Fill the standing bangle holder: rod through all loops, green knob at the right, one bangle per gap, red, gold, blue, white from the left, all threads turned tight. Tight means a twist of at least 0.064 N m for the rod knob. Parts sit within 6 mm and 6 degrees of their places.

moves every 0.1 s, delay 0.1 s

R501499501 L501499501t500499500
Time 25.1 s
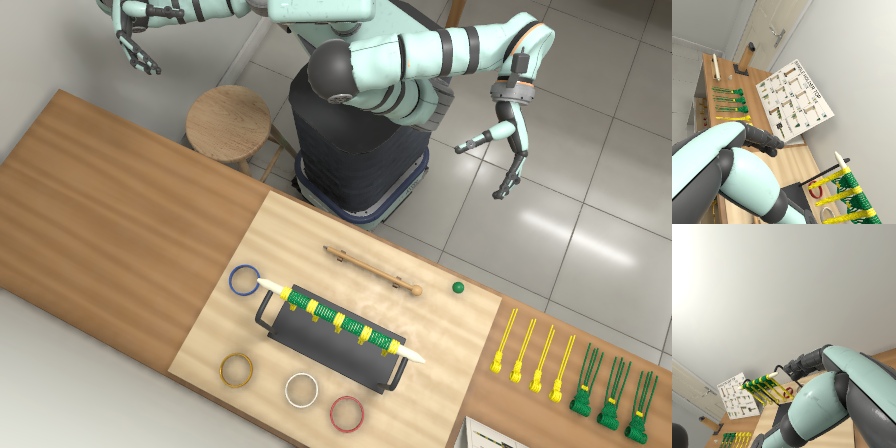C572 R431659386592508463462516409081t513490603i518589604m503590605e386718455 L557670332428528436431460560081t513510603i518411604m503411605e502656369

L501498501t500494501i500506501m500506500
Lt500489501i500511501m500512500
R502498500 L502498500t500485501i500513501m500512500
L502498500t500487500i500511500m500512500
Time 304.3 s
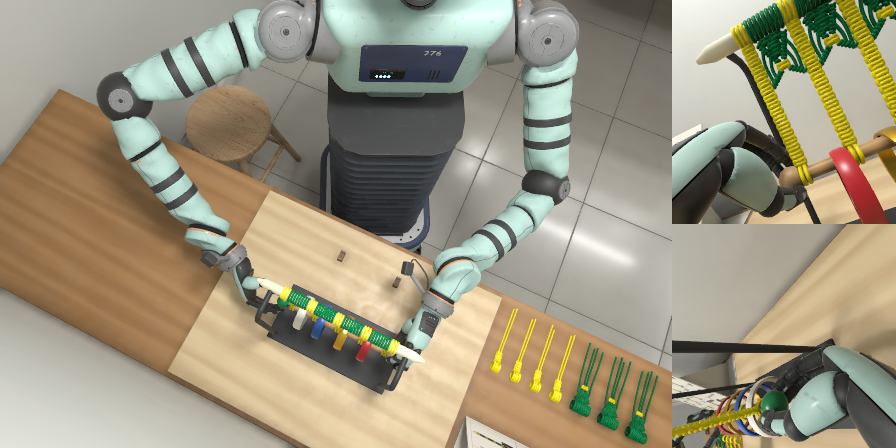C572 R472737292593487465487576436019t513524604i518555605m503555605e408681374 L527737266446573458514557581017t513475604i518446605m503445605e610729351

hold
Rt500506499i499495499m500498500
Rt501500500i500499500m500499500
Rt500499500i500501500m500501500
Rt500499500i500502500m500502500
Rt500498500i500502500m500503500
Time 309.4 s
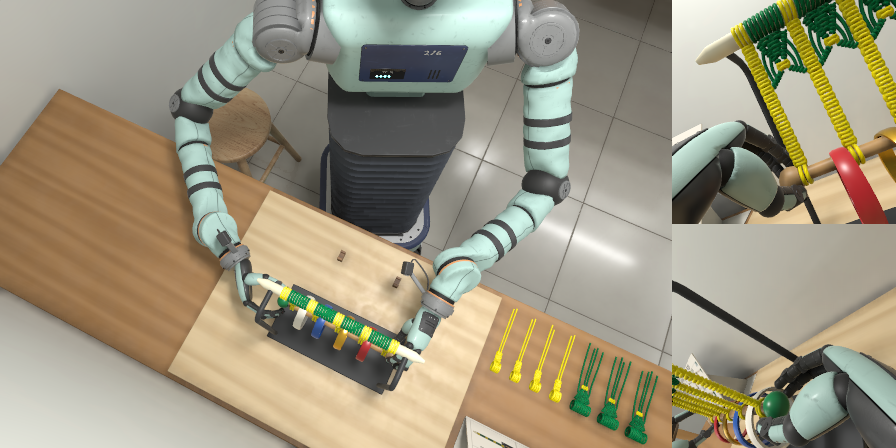C572 R472737292595494470473534410033t513516605i518562605m504562605e421730399 L527737266446573458514557581017t513476604i518446605m503445605e610729351

Rt500506500i500494500m500494500
Ri500489500m500489500
Rt500506500i500495500m500495500
Rt500505500i500495500m500497500
Rt500503499
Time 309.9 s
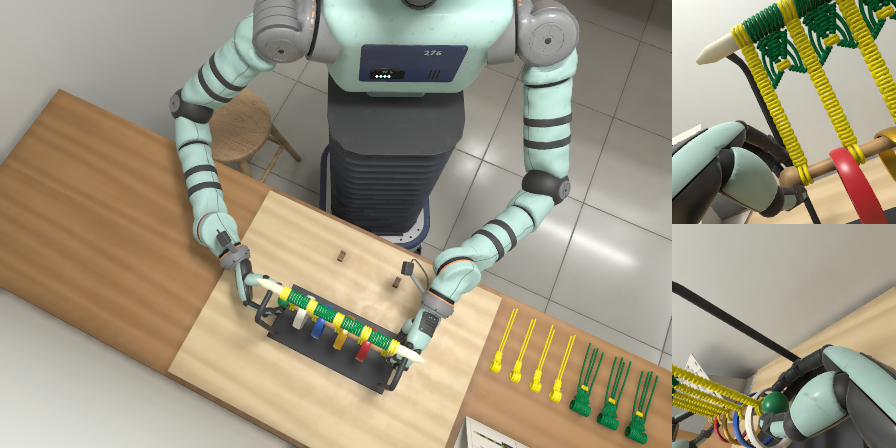C572 R472737292595494470473534410022t513521605i518555606m503556606e421730399 L527737266446573458514557581017t513475604i518446605m503445605e610729351

Rt500507498i499494499m500496499
Rt500508497i499494497m500496498
Ri499494498
R501498501505500497500t500509498i500493498m500495498
R501499501515500491500m500495499
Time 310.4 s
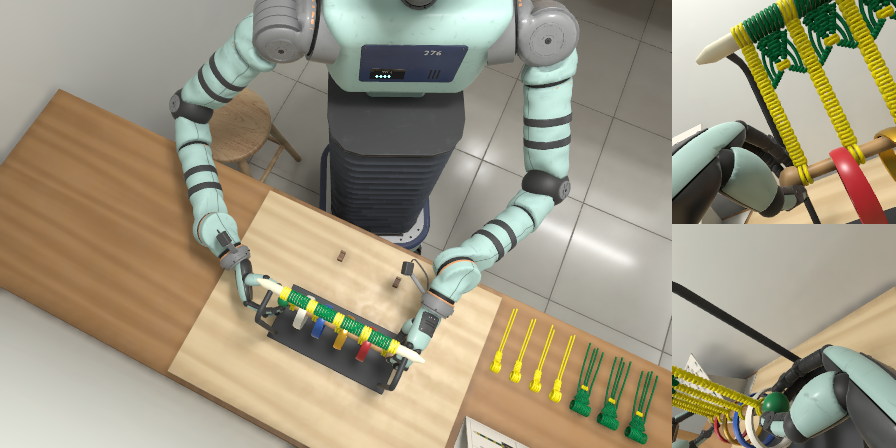C572 R472737292595494470474535410019t513523604i518554605m503555605e421730399 L527737266446573458514557581017t513475604i518446605m503445605e610729351

R501499502528499485500
R501499502540499480500
R501500502547499477500
R501499502549499475500
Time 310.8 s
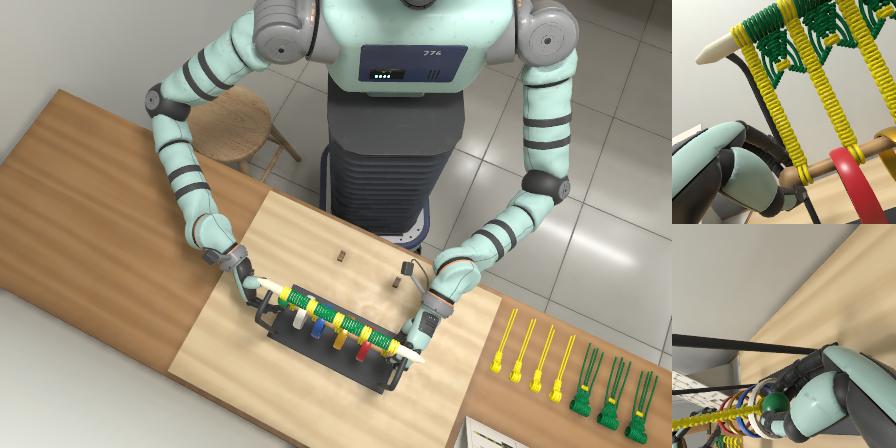C572 R472737292593485465489578438019t513523604i518553605m503555606e412717393 L527737266446573458514557581017t513476604i518446605m503445605e610729351

R502498502550500475500t501510497i499493498
R502498502550499476500t501511497m501495498
R502498502549499476500t501513497i499492498m501494498
R502497502549499475500t501512497
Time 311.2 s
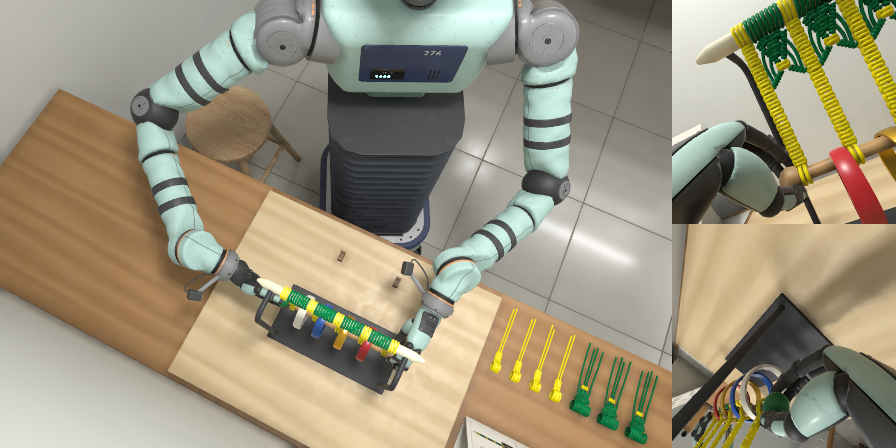C572 R472738292586482452525596509018t513523604i518553605m503555606e410707383 L527737266446573458514557581017t513476604i518446605m503445605e610729351

R502497502549499475500m500494498
R502497502549499475500
R502497502549499475500
R502496502548500475500
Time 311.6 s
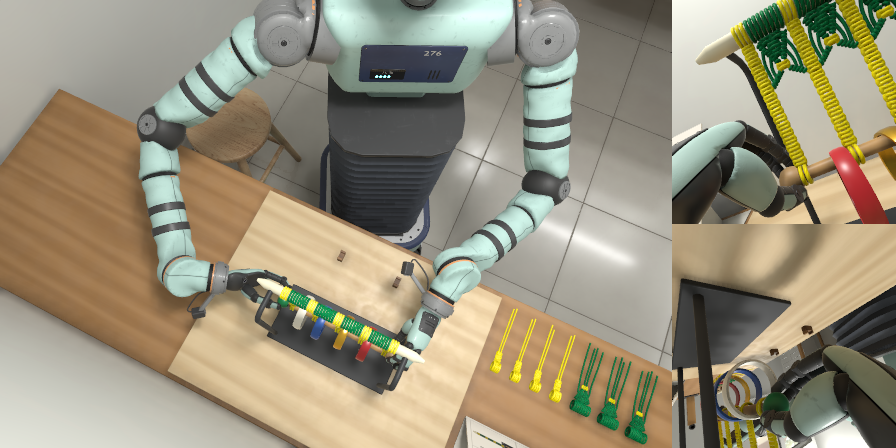C572 R472738292581491442554548569018t513524604i518553606m503555606e415707373 L527737266446573458514557581017t513476604i518446605m503445605e610729351

R502496501548500475500
R502496501548500475500
R502496501548500474500
R501497500549500474500
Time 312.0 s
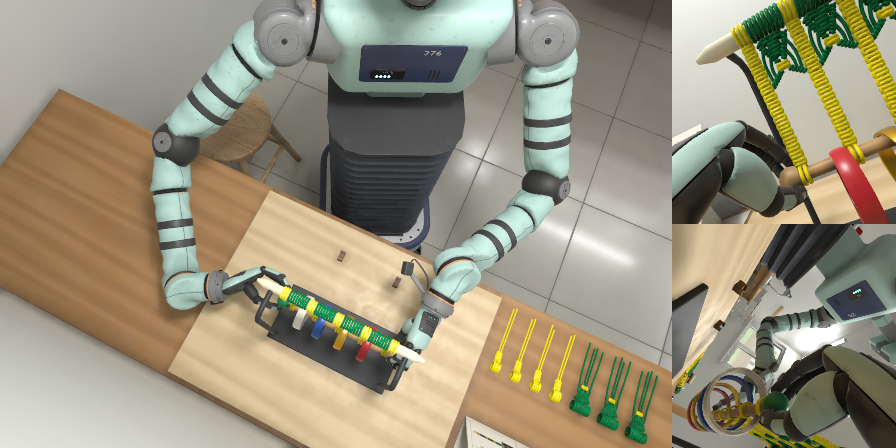C572 R473737293580506441558468575018t514524604i518554606m503555606e421712367 L527737266446573458514557581017t513476604i518446605m503445605e610729351

R501497500549500475500
R501497500548500475500
R501497500549501474500t498511497i499491497e496507513
R501498499549501474500
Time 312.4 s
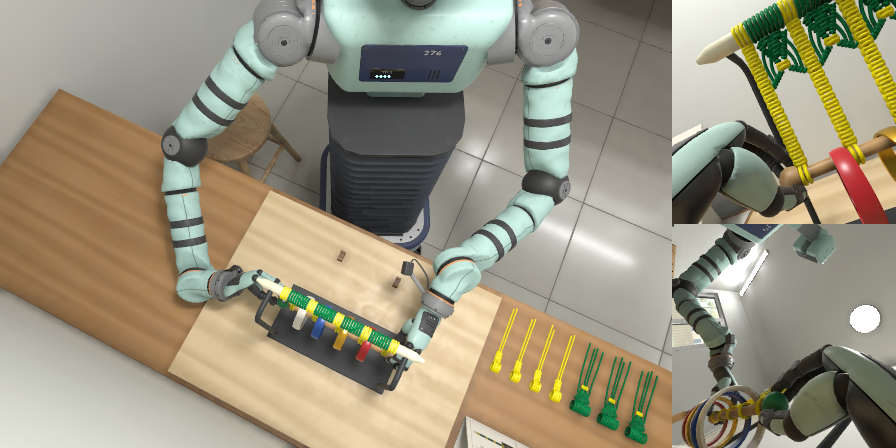C572 R473737293585516450532409526018t514523604i518553606m503554606e423717369 L527737266446573458514557581017t513475604i518446605m503445605e610729351

R500498499549500475500
R500498499549500475500
R500499499549500474500
R500499499549500474500
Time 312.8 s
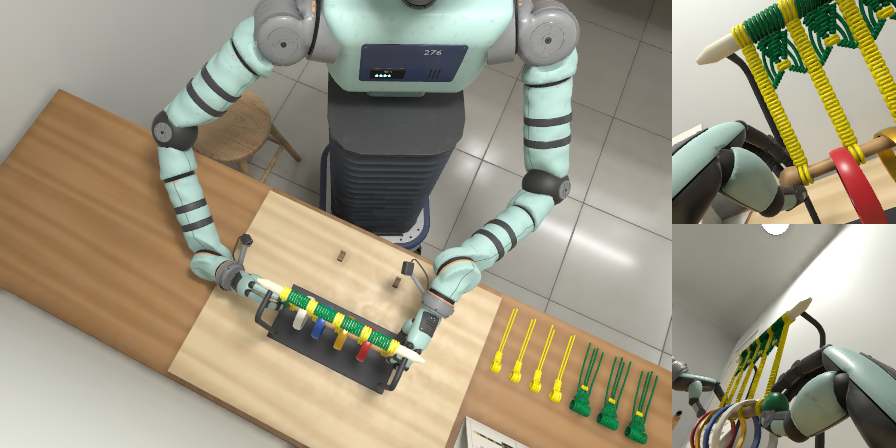C572 R473737292592515463496412453018t513523604i518553605m503554606e418716377 L527737266446573458514557581017t513475604i518446605m503445605e610729351

R500500499549500475500
R501500500549500475500e485474504
R501500500549500475500
R501500500550500475500
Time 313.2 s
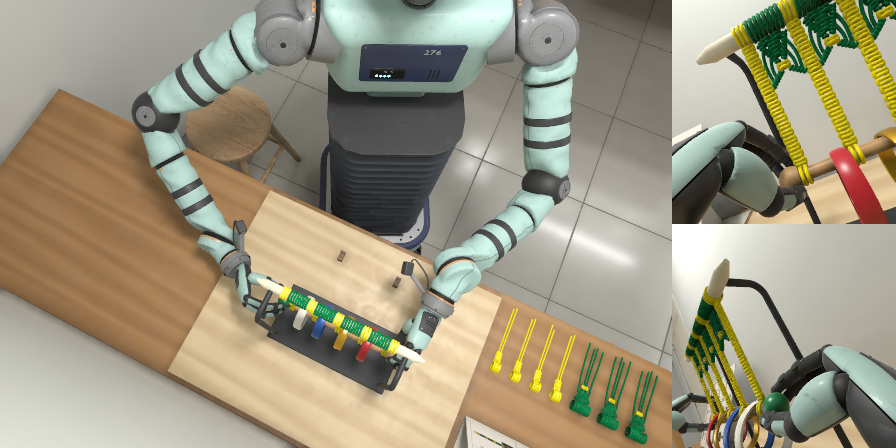C572 R473737292595505470474464410018t512523604i518553605m503554606e411707382 L527737266446573458514557581017t513475604i518446605m503445605e610729351

R501500501550499476500
R502500501549499476500
R502499501543500478500
R502499502534500484500
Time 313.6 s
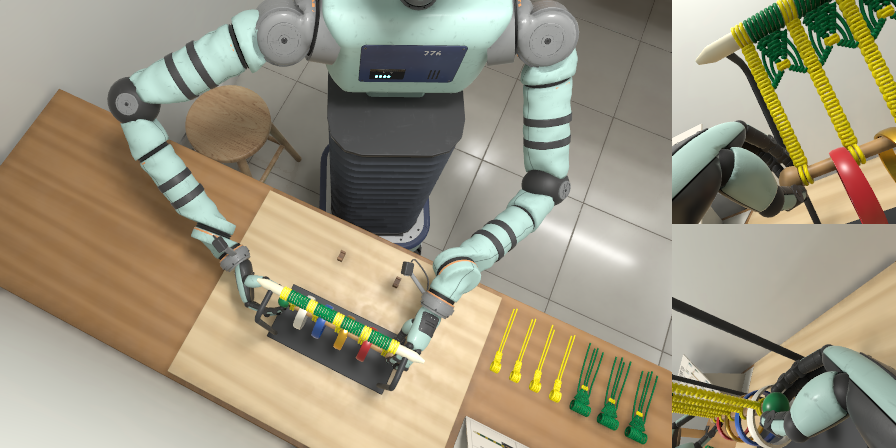C572 R473737292594489469479554418018t513523604i518553605m503555606e407691379 L527737266446573458514557581017t513475604i518446605m503445605e610729351

R501498502522500490500
hold
R501497501501499500500
hold
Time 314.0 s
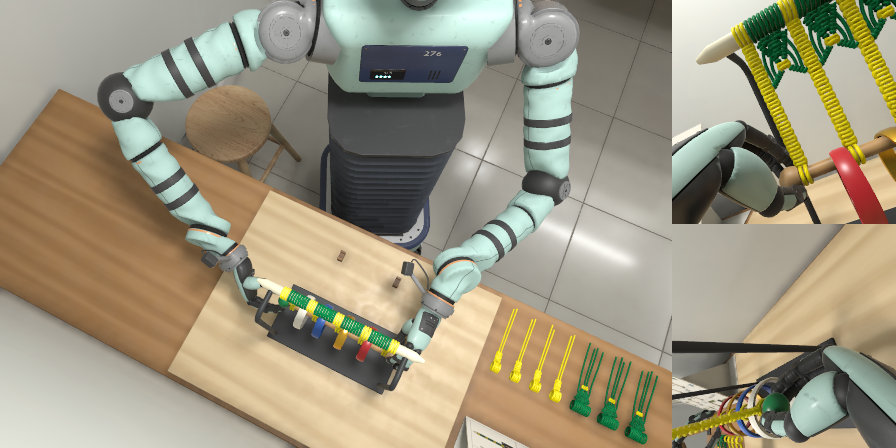C572 R472737292592486465487576436018t512523604i518553605m503555606e408681374 L527737266446573458514557581017t513475604i518446605m503445605e610729351

hold
Rt500506499i500496499m500497499 Lt503479492i499513496m500507497
R502498502t501500500i501500500m500499500 Lt503478492
Rt500499500i500501500m500501500
Rt500498500i499502500m500502500 Lm501507497
Rt499498500i499502500m500502500
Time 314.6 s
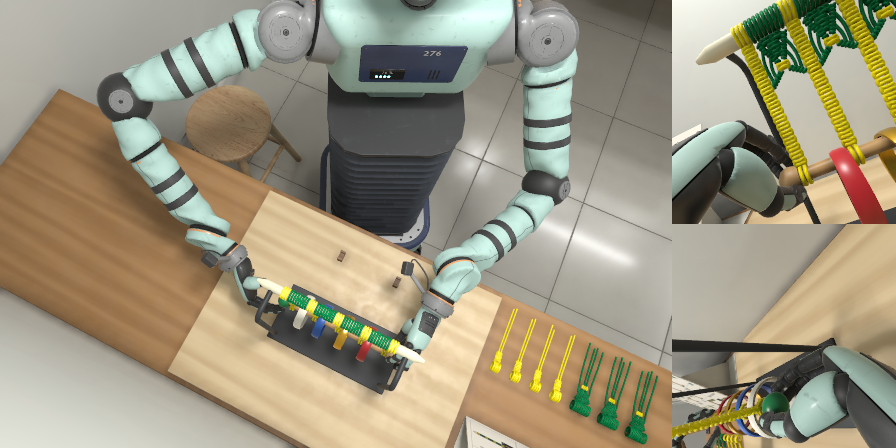C572 R472737292593486465487576436022t513521605i518555606m503556606e408681374 L527737266446573458514557581017t513475604i518446605m503446605e610729351

Rt499497500i500502500m500503500
R501498501t500495500i500508500m500506500
Rt500496500i500508499m500505499
Ri500505499
Ri500501500
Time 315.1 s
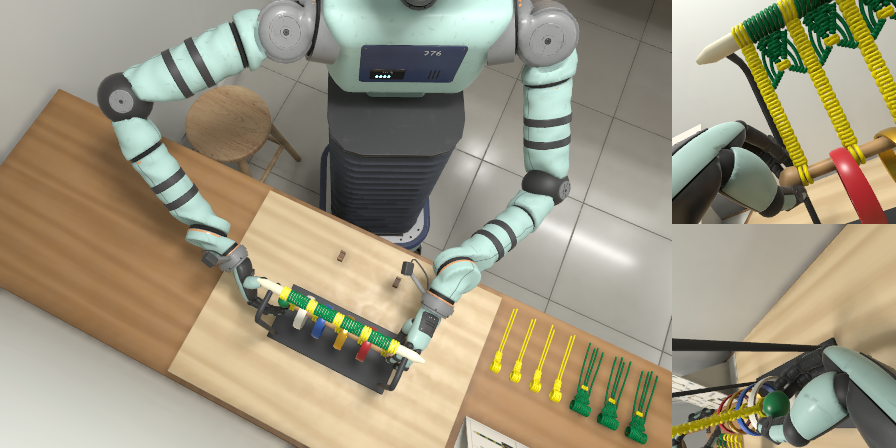C572 R473737292593486465487575436032t512517605i518562606m503561606e408681374 L527737266446573458514557581017t513475604i518446605m503446605e610729351

R501498501494500503500
R501497501484500508500i500499500
R501497501472500514500
R501497501460500520500
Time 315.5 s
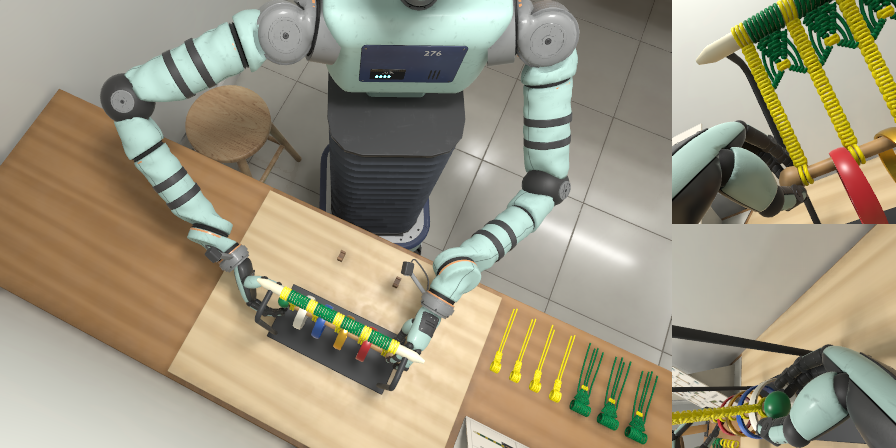C572 R473737292594488467483567428034t512516605i518563605m503563605e407685376 L527737266446573458514557581017t513475604i518446605m503446605e610729351

R500497502452501524500
R500497502450501525500
R501498502449501525500e512535501
R502498502449500524500
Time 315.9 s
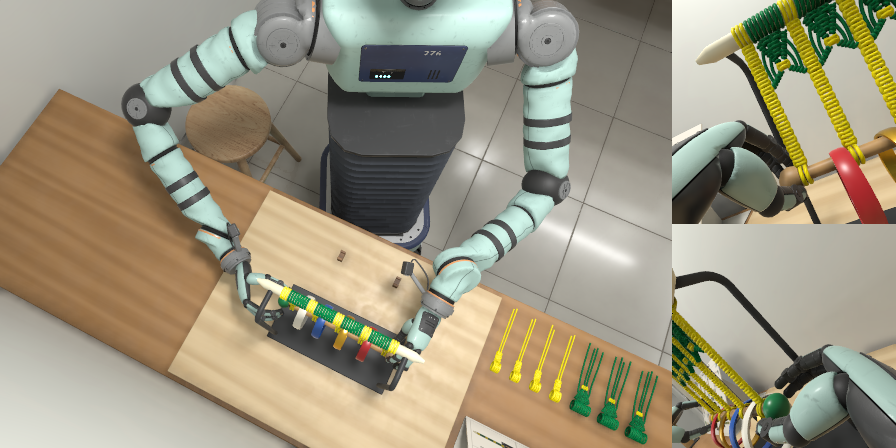C572 R473737292596503471472489405034t512516605i518562605m503563605e408702382 L527737266446573458514557581017t513475604i518446605m503446605e610729351

R502498502450500524500
R502498503450500525500
R502498503450500525500
R502499503451500525500
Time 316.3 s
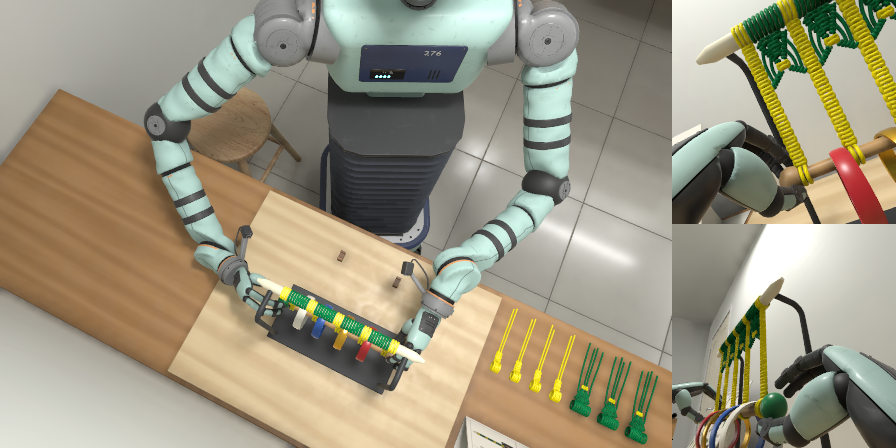C572 R473737292592514464490419443034t512516605i518562605m503563605e415714380 L527737266446573458514557581017t513475604i518446605m503446605e610729351

R503499503451500525500
R502499503451500525500
R502499502451499525500
R502499502450499526500
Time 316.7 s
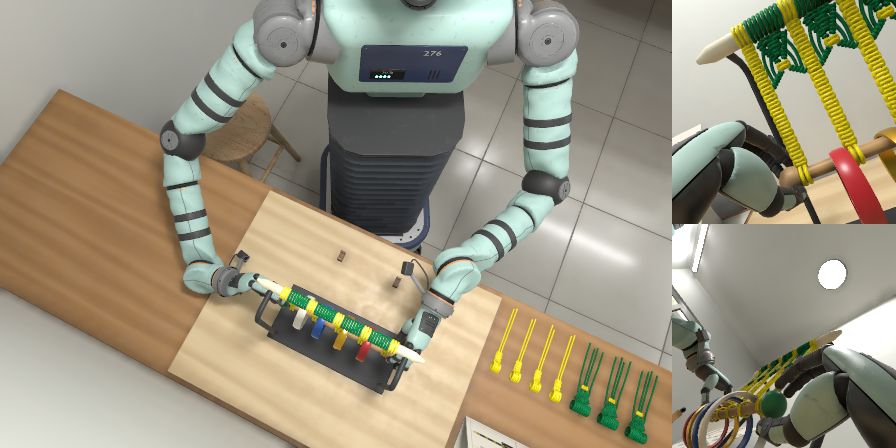C572 R473737293586516451526404513034t512516605i518562605m503563605e422719374 L527737266446573458514557581017t513475604i518446605m503446605e610729351

R502499501450500526500
R502499501451500525500
R501498501451500526500e494483492
R501499501451500526500
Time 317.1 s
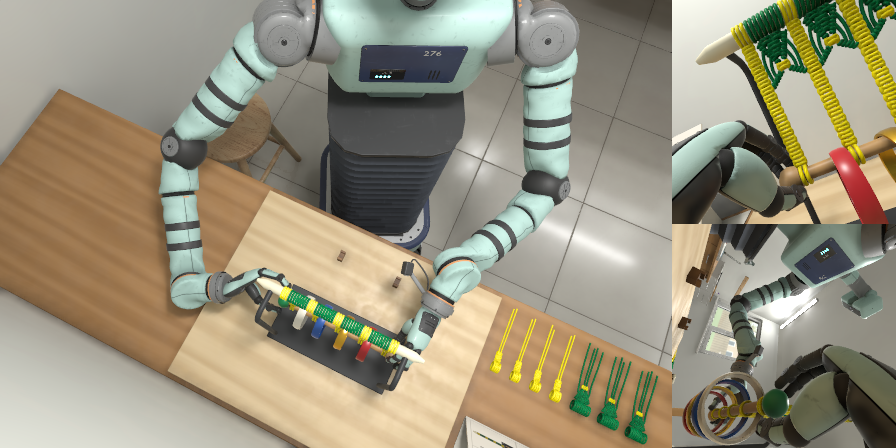C572 R473738292581507441555455570034t512516605i518562605m503563605e424716367 L527737266446573458514557581017t513475604i518446605m503446605e610729351

R500499501451500526500
R500499501451500526500
R500499501451500526500
R500498500451500525500 Lt504478492i498513495
